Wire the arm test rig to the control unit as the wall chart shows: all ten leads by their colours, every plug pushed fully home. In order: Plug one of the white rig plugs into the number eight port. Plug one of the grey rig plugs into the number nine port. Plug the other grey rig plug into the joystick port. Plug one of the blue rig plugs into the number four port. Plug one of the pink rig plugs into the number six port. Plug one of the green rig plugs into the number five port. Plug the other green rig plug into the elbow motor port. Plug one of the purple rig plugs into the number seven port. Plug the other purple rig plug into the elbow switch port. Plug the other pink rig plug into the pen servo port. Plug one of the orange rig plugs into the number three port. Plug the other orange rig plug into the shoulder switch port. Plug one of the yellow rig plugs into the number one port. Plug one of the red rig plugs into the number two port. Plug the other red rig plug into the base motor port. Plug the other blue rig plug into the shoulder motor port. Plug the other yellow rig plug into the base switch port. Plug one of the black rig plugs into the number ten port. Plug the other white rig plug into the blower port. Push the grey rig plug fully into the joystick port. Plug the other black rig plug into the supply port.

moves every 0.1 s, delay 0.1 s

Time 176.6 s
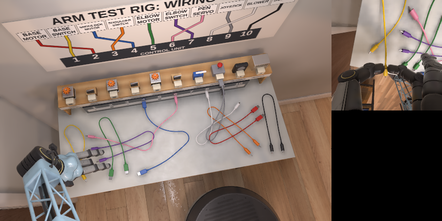C573 R420770270519598500585484550005t500483659i530598675m500511659r470598676e478637207

R503521485
R503519487500500499500
R502516490
R502510494
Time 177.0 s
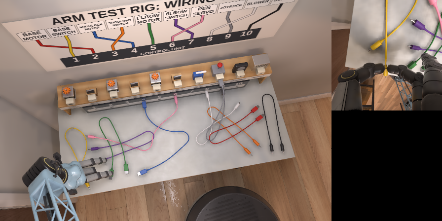C573 R421779264520598500585483549005t500483659i530598675m500511659r470598676e477643203

hold
hold
hold
R498504502502503498500
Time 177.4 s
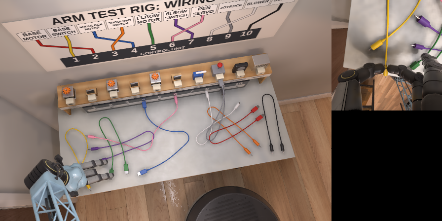C573 R421781263520598499585483549005t500483659i530598675m500511659r470598676e477645202

R496508504503506496500
R495509504502507496500
R496507504501506497500t500511493m500484490
R498503503501504498500t500504498m500494497
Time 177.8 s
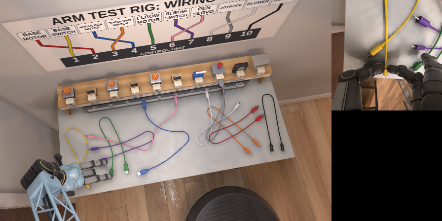C573 R419784264525597500588477541005t500483659i530598675m500511659r470598676e477651204

Rt500499500m500500501
R500498499m500501500
R501497499t500499500
R501490500t500498500m500502499
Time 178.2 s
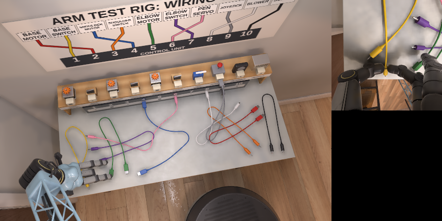C573 R419784265526596501589476539006t500482659i530598675m500511660r470598676e477654206

R500483500t500496500m500504500
R500479500t500494500i500512493m500508501r500512493
R501479500t500492500i500516490m500510501r500519488
R500480500t500493500i500516490m500510500r500520487
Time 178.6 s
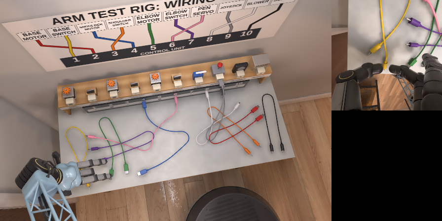C573 R419777265526597501589476539016t500478659i530604672m500517660r470604672e477649204

R500480500t500495499i500514490r500515489e501487494
R500474500t500498499i500511491r500509493e501485491
R501466500r500504496e501477494
R506460502499499500500i500504496r500503497e503467496
